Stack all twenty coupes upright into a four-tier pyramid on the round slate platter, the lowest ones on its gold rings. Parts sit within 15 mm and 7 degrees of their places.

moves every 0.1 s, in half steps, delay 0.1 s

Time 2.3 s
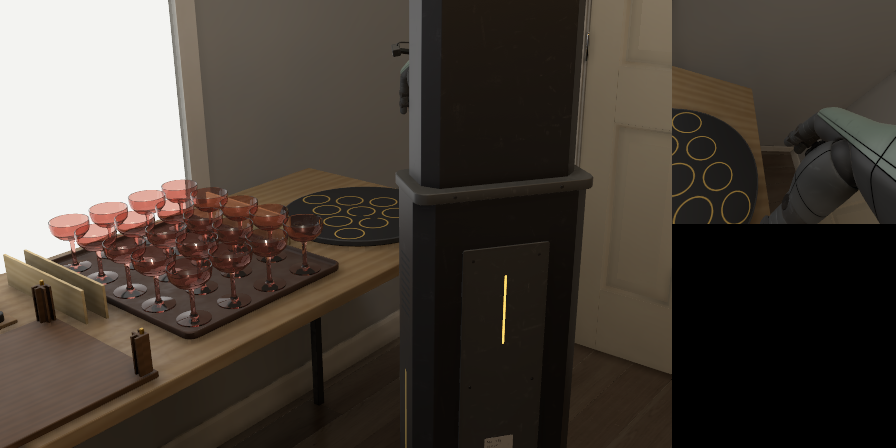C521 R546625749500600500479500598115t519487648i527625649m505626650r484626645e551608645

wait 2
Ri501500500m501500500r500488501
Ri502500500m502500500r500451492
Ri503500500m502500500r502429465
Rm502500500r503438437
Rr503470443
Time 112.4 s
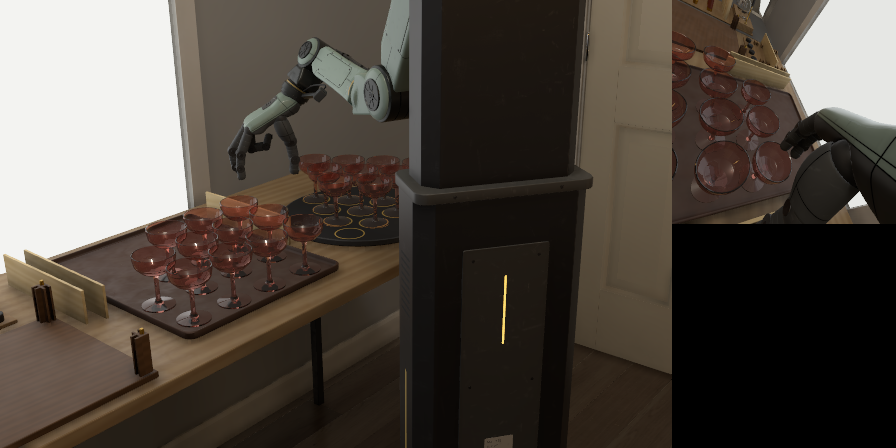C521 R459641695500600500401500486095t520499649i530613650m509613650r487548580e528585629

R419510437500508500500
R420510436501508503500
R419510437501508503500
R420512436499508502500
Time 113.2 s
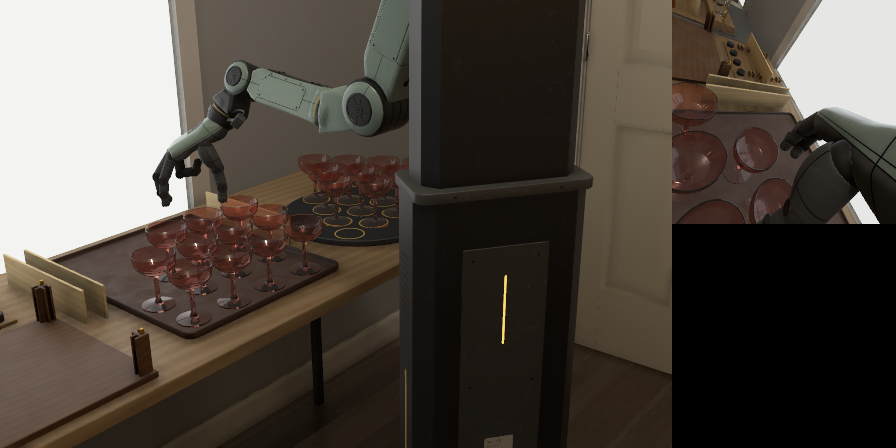C521 R421646665500600500400500500095t520499649i530613650m509613650r487548580e517588614

R445520457499508502500
R464520472
R482518487500502500500
R494510495
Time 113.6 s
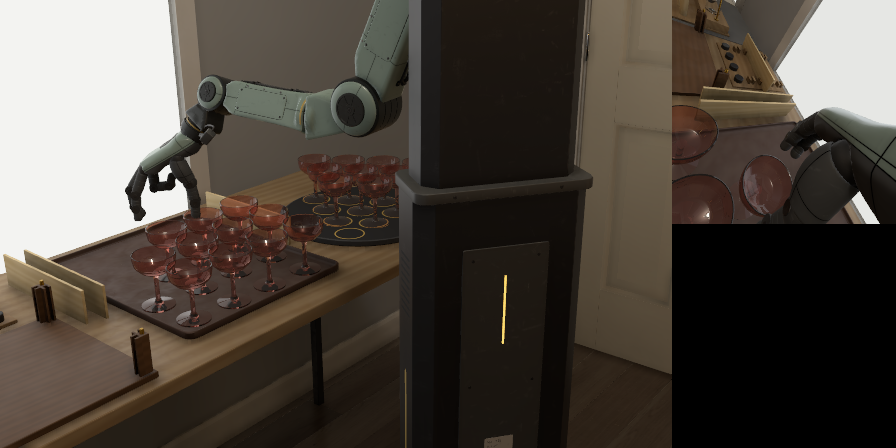C521 R413650658500600500400500504095t520499649i530613650m509613650r487548580e514587613

hold
R502500501501500503500
hold
hold
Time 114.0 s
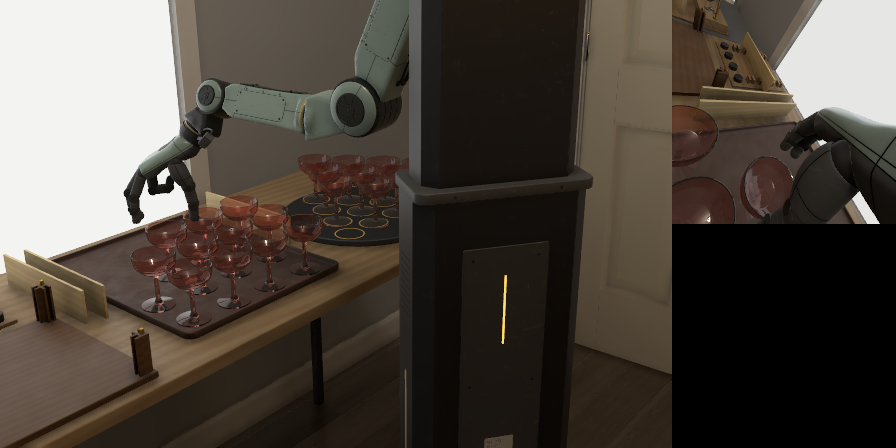C521 R412651658499600500400499505095t520499649i530613650m509613650r487548580e514587613

R500516500t500501500m500499500
R500532500t500503500i500497500m500497500
R500532500t500504500i500496500m500495500
R499524502t500504500
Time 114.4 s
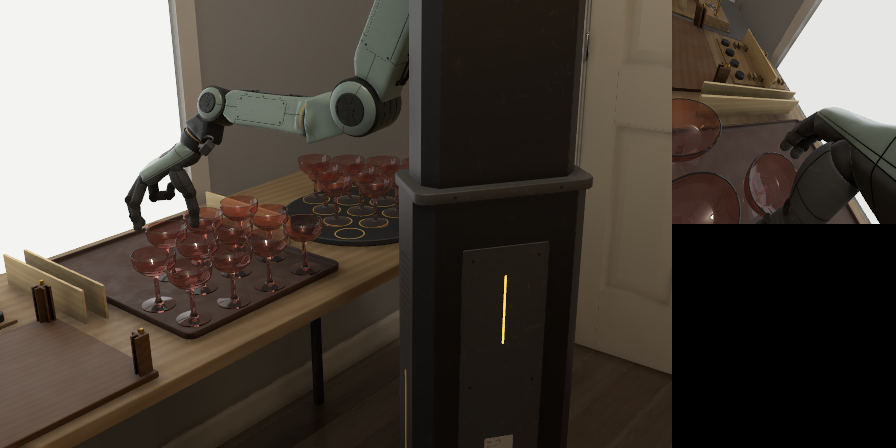C521 R412656658500600500400500505090t520502649i530611650m508610650r487548580e513587613

R500514500500502500500t500504500i500496500m500495500
R500506500t500504500i500496500m500495500
R500504500t500504500m500495500
R500504500t500504500i500496500m500495500
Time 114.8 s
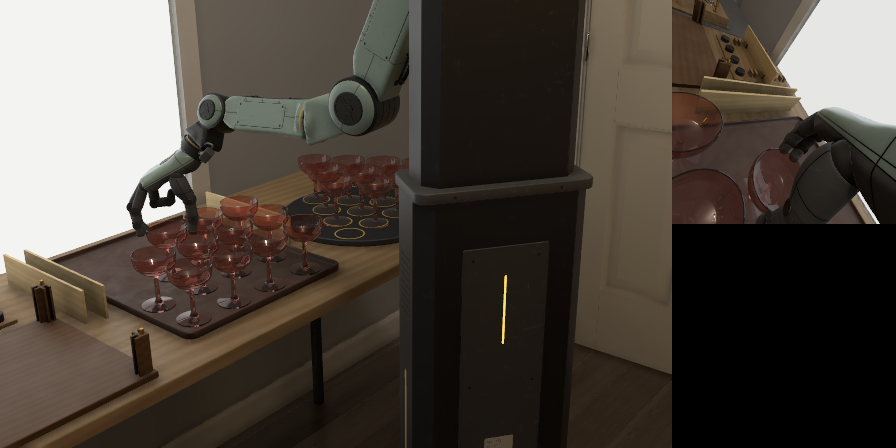C521 R412658658500600500400500505081t520505649i530607650m508605650r487548580e513587613

Rt500504500i500496500m500495500
Rt500499500m500500499
R501504498t499500500i500501500m500499500
Rt500505500i500499500m500497499r500500499
R502502501t500511500i500497500m500495500r500500496
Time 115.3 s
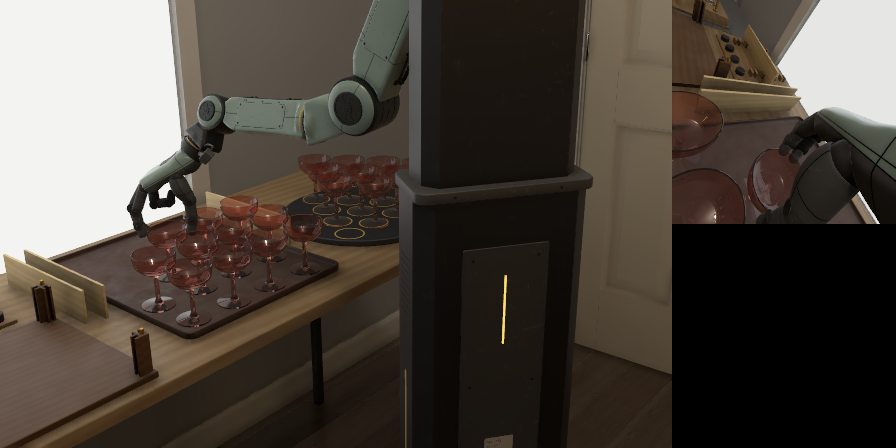C521 R412659658500600500400500505079t520506649i530604650m508604650r487548580e513587613

Rt500514500i500494500m500493499
Rr500500496
Rt500513500i500494500m500491499r500500497
R500498500r500500497
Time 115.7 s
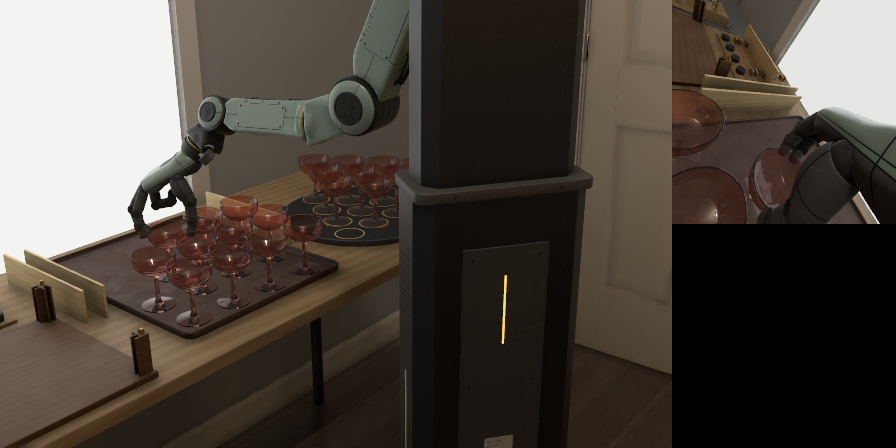C521 R412659658500600500400500505075t520509649i531603650m508603650r487548575e513587613

R500490500r500500497
R500478500r500501497
R500458500
R500438500r500501497
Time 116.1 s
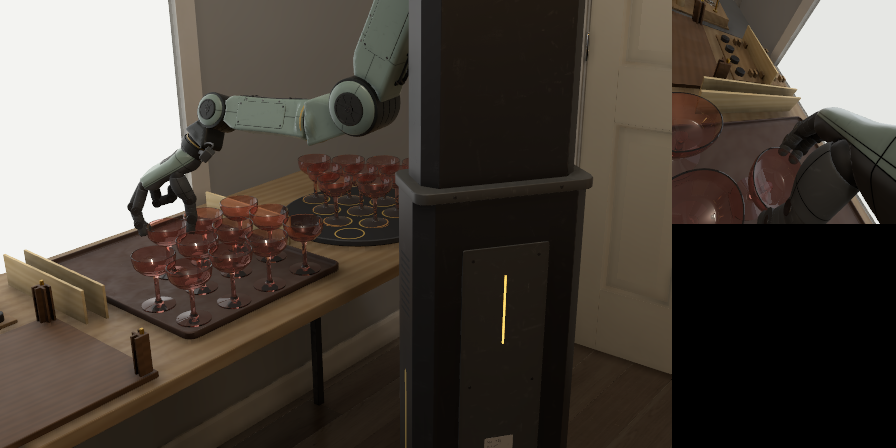C521 R412657658500600500400500505074t520509649i531603650m508602650r487548572e513587613

R498418499500502500500
R500406500498504499500
R507406503498504499500r500501498
R516412508500504500500
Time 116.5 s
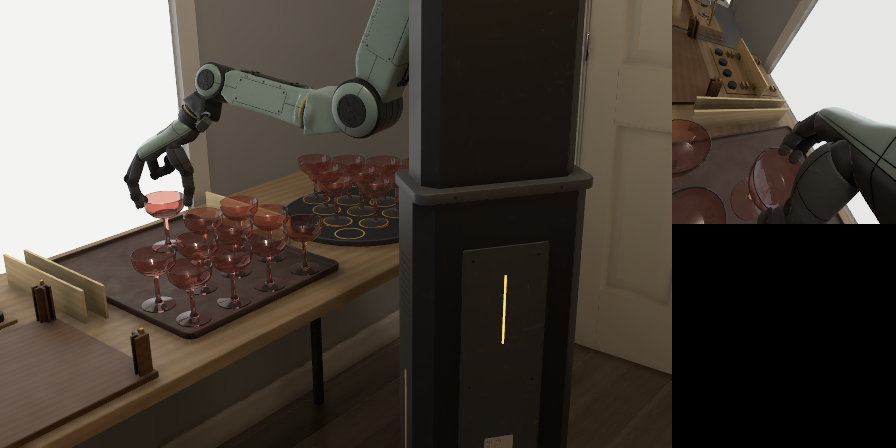C521 R412640658499600500400499507074t520509649i531603650m508602650r487549569e514587612

R531428514501506498500
R548446525499506497500r500502499
R566466533498506499500
R581482540
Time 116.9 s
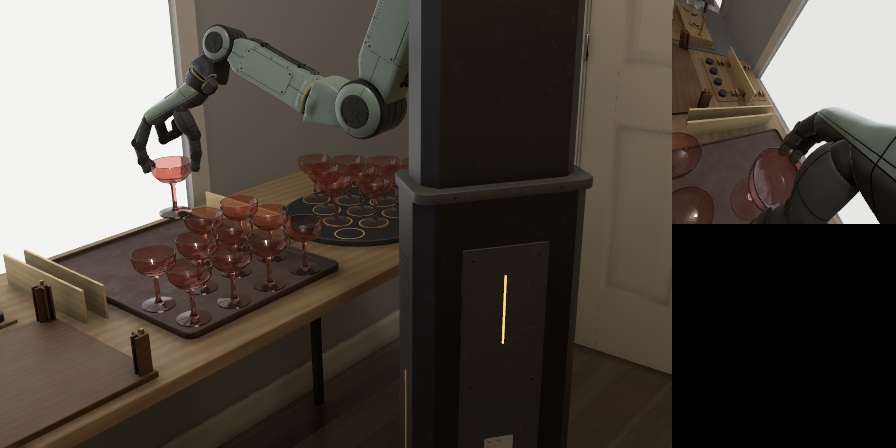C521 R419624661500600501401500511074t520509649i531603650m508602650r487551568e516588612

R590494544498504499500
R593498546499506497500
R593502546501506498500
R591504547501506498500
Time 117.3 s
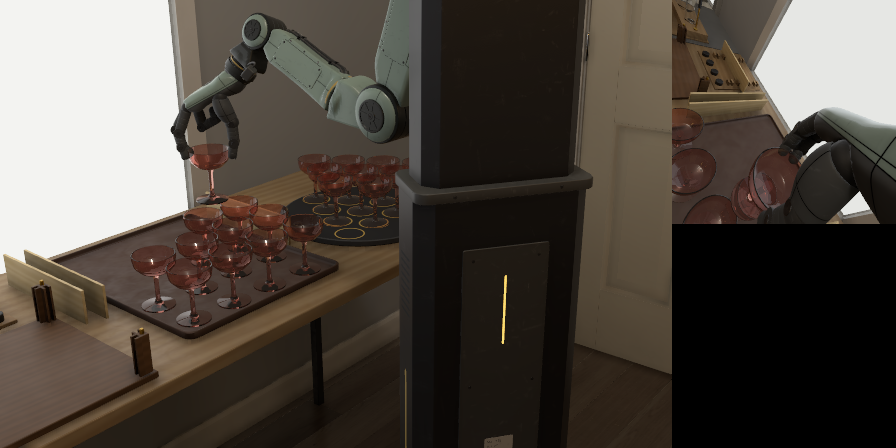C521 R438621671499600500401499515074t520509649i531603650m508602650r487552567e525590612

R593506546499506497500
R592504548
R593506546500504500500
R593506546501506498500
